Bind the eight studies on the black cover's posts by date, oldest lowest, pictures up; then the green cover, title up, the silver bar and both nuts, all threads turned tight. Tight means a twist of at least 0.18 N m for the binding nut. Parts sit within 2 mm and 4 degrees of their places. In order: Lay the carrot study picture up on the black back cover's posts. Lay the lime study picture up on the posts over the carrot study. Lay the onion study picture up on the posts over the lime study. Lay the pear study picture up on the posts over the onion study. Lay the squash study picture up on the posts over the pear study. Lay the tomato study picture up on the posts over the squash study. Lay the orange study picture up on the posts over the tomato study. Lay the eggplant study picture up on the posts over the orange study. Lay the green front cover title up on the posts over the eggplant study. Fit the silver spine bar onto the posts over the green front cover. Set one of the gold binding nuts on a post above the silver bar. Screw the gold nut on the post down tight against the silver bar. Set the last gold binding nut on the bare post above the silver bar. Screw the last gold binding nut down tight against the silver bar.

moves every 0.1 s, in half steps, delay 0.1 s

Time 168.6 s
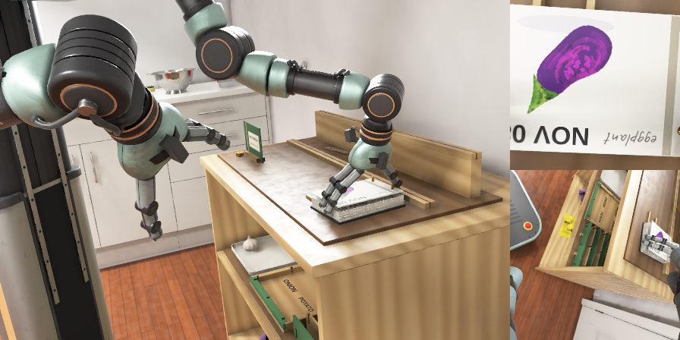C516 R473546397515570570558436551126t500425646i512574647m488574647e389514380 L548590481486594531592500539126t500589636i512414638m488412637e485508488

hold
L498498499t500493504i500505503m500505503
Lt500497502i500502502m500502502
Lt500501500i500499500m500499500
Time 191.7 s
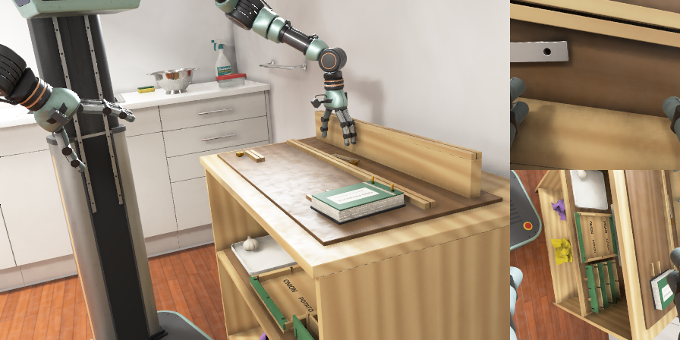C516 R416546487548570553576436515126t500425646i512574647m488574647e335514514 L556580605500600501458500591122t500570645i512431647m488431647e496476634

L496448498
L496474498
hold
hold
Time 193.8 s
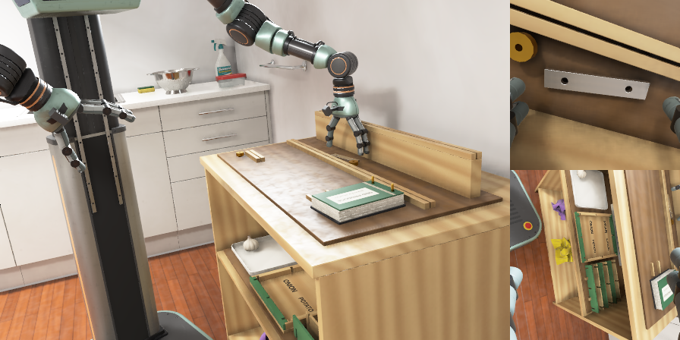C516 R416546487548570553576436515126t500425646i512574647m488574647e335514514 L559586583500600500444499583122t500570645i512431647m488431647e494494614

L498500499
L498512499
L499524502
L497526501
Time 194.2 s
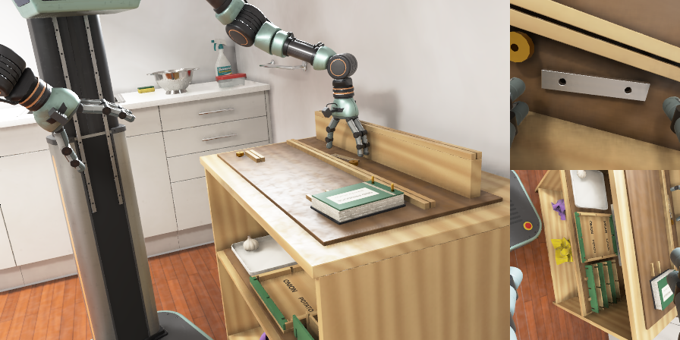C516 R416546487548570553576436515126t500425646i512574647m488574647e335514514 L559590583500600500444499583122t500570645i512431647m488431647e494495612

L497520501
L497510501
hold
hold
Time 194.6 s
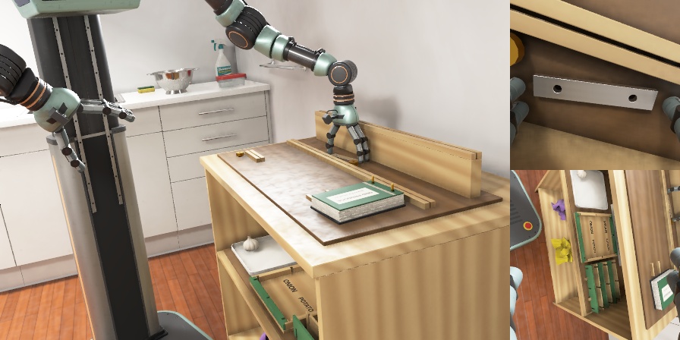C516 R416546487548570553576436515126t500425646i512574647m488574647e335514514 L559592583500600500444500583122t500570645i512431647m488431647e494496610

Lt500494500i500504500m500504500
Li500505500
Lt500494500i500505500m500504500
L497498501498502499500i500505500m500504500
Lt500498500i500504500m500504500
Li500503500m500504500
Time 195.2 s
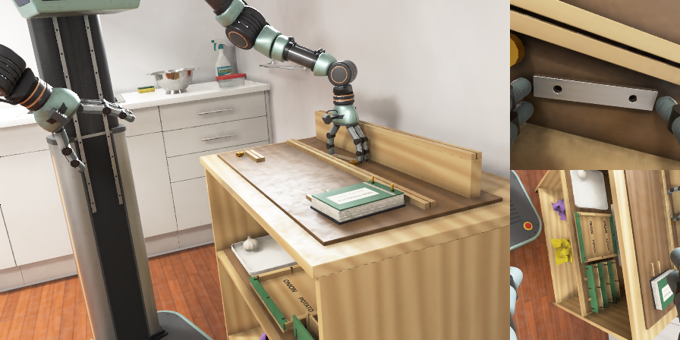C516 R416546487548570553576436515126t500425646i512574647m488574647e335514514 L559592583500600500445500583108t500563645i512438647m488438647e494496610

L498496499t500498500
Lt500499501i500503501m500501500
Lt500495502i500505501m500503501
Li500506501
Lt500494501i500505501m500503501
Li500505500m500502500
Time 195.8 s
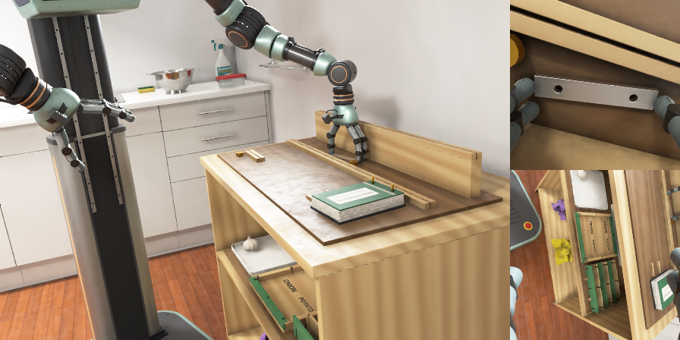C516 R416546487548570553576436515126t500425646i512574647m488574647e335514514 L559592583500600500445500583103t500562646i512440647m488442648e494496610

hold
Li500506500m500502499
Lt500495500i500506501m500502500
L497498503t500494500i500507501
L497498523500508500500t500495500i500506501
L494500545500518500500t500497501i500505501m500499500
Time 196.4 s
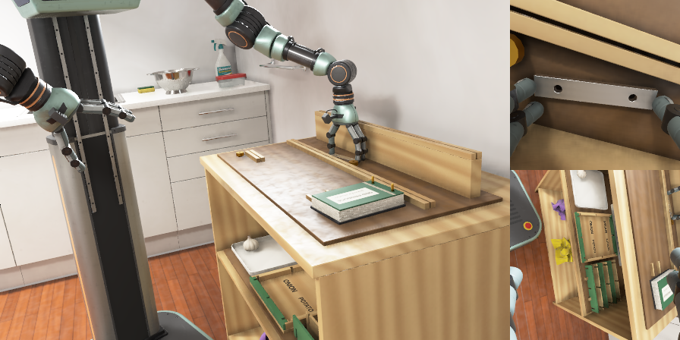C516 R416546487548570553576436515126t500425646i512574647m488574647e335514514 L559592584500600499446501584099t500559646i512441646m488445648e494496611

L491500563501522498500t500499500i500504500m500498499
L489500567501520498500i500505501
L485500567502514501500
L483502562502508501500t500501500i500502501m500498500
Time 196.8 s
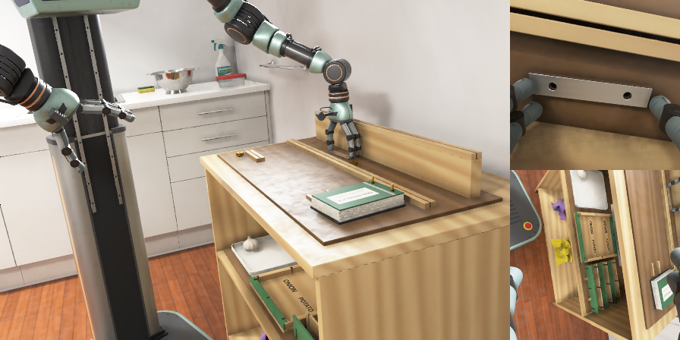C516 R416546487548570553576436515126t500425646i512574647m488574647e335514514 L557591597501600499458501591100t500558646i512440646m488443647e493492620

L480502563502504501500t500502500i500501501m500497500
L479500561
L485500541i500505502
L491500520i500507502
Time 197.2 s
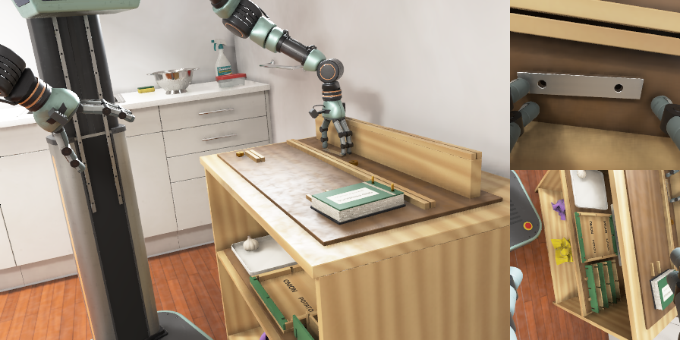C516 R416546487548570553576436515126t500425646i512574647m488574647e335514514 L554592607501600499460501592105t500560646i512435646m488441647e491488627

Li500508502
Li500509502
L498498499500500500500i500509502
Li500510501
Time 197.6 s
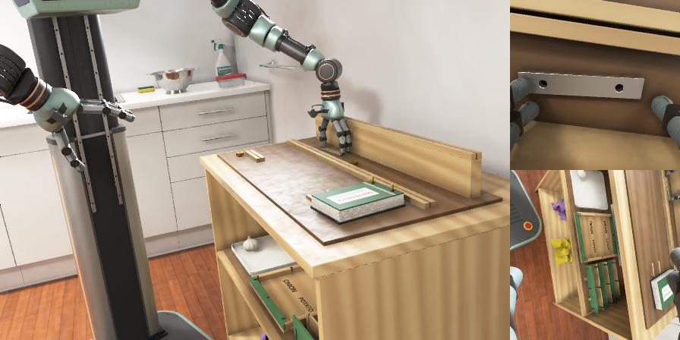C516 R416546487548570553576436515126t500425646i512574647m488574647e335514514 L554591607501600498460502592104t500560646i512438647m488441647e491487628

Li500509501
hold
hold
hold
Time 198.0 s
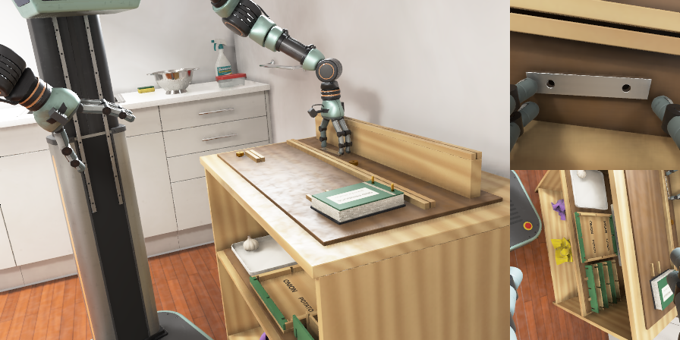C516 R416546487548570553576436515126t500425646i512574647m488574647e335514514 L554591607501600498460502592102t500560646i512442647m488441647e491487628

Lt500508500i500496501m500492500
Li500494501
Li500493501
Li500493500
Li500494500
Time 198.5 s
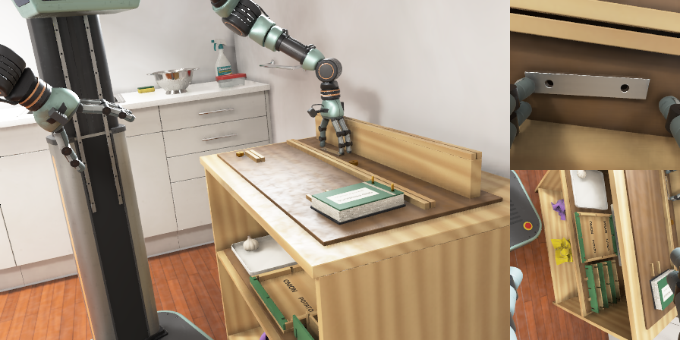C516 R416546487548570553576436515126t500425646i512574647m488574647e335514514 L554591608501600498460502592116t500568646i512437648m488433647e491487628

Li500494499
L500494500t500502500i500494499m500498500
L499478502i500496499
L497466501i500499500
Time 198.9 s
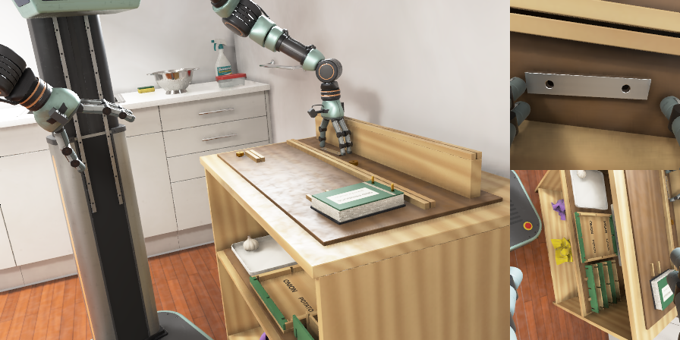C516 R416546487548570553576436515126t500425646i512574647m488574647e335514514 L554591607501600498460502592121t500569646i512430647m488432647e492486629

L497466501i500501500
L496476500i500502500
L498486499
L498494499
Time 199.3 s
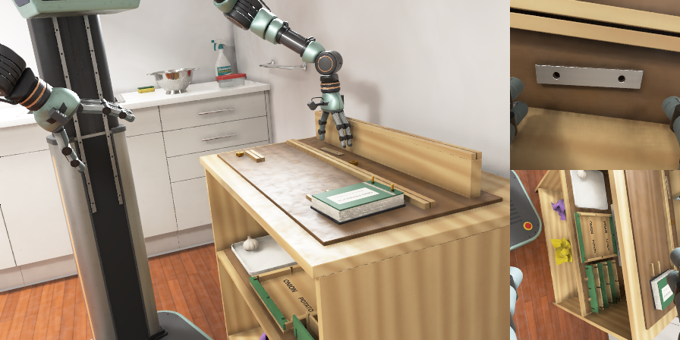C516 R416546487548570553576436515126t500425646i512574647m488574647e335514514 L554585608501600499460501592123t500570646i512431647m488431647e493481632

hold
hold
L499464502
L499432502
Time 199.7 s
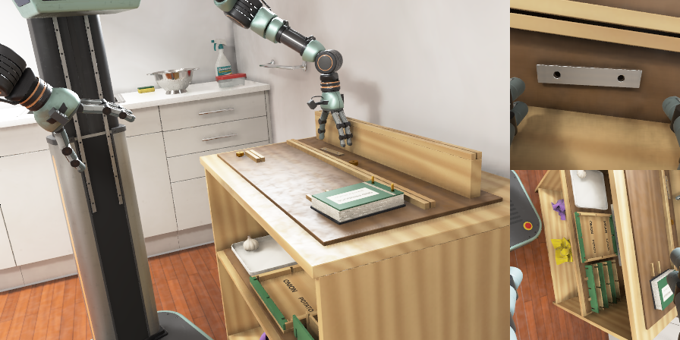C516 R416546487548570553576436515126t500425646i512574647m488574647e335514514 L554580608501600499460501592122t500570646i512431647m488431647e493479634

L497422501
L494438498
L497462497
hold
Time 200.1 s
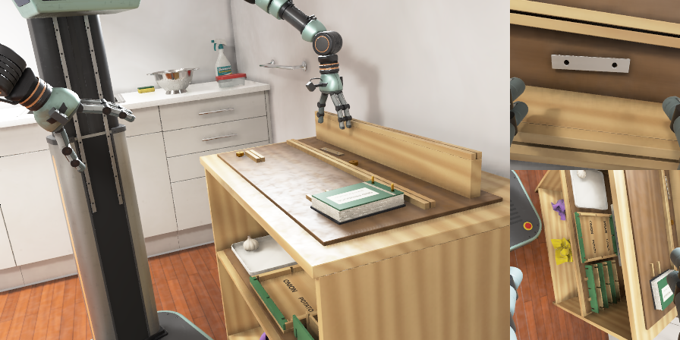C516 R416546487548570553576436515126t500425646i512574647m488574647e335514514 L554570608501600499460501592122t500570646i512431647m488431647e501460639

hold
hold
L490516498
L485536494501500498500
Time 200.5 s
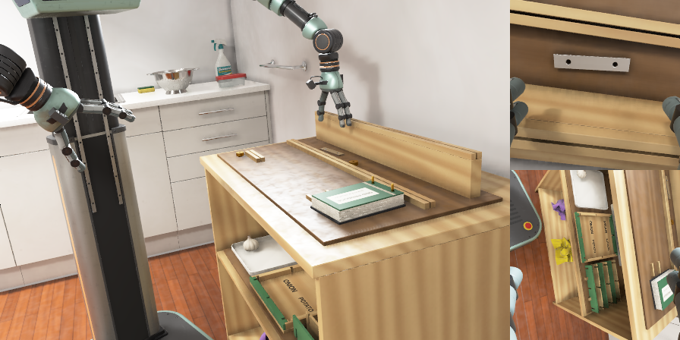C516 R416546487548570553576436515126t500425646i512574647m488574647e335514514 L554571607500600499460501592122t500570646i512431647m488431647e500462639

L483554489
L488562488
L496554490502500501500
L503540493504500502500
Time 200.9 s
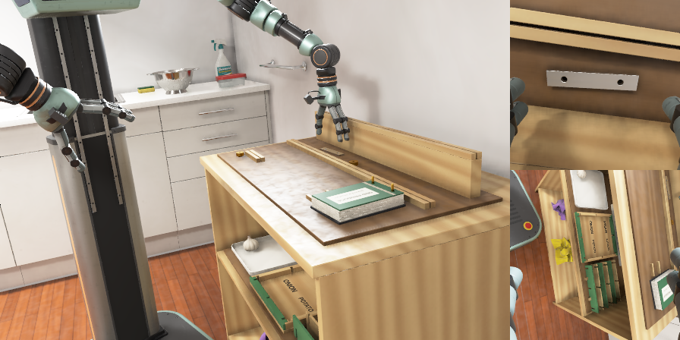C516 R416546487548570553576436515126t500425646i512574647m488574647e335514514 L552585605500600500460500592122t500570646i512431647m488431647e492480634

L503518497
hold
hold
hold
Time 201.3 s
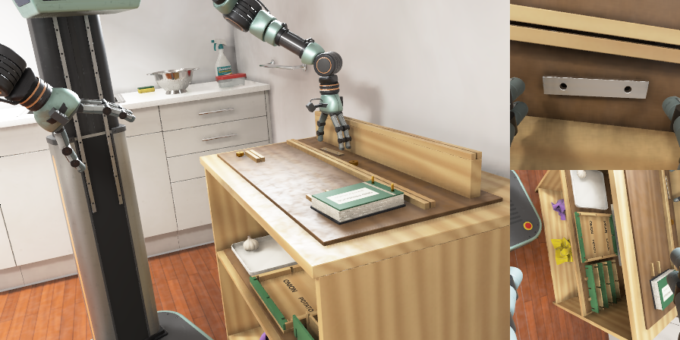C516 R416546487548570553576436515126t500425646i512574647m488574647e335514514 L552586605500600500460500592122t500570646i512431647m488431647e492483631

L496512500
L496526500
L496528500
L498518499
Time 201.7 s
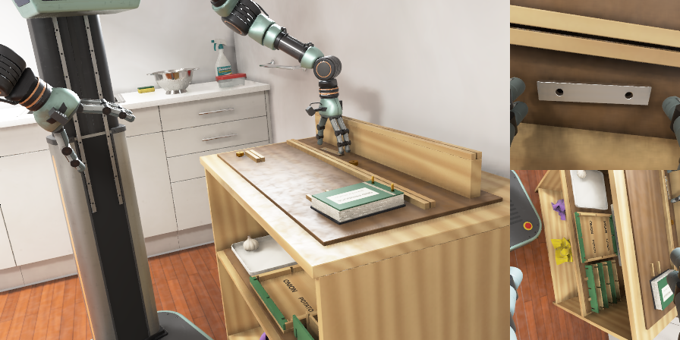C516 R416546487548570553576436515126t500425646i512574647m488574647e335514514 L552591605500600500460500592122t500570646i512431647m488431647e491487628

L498508499
hold
hold
Lt500492500i500508500m500505500
Lt500490500i500510500
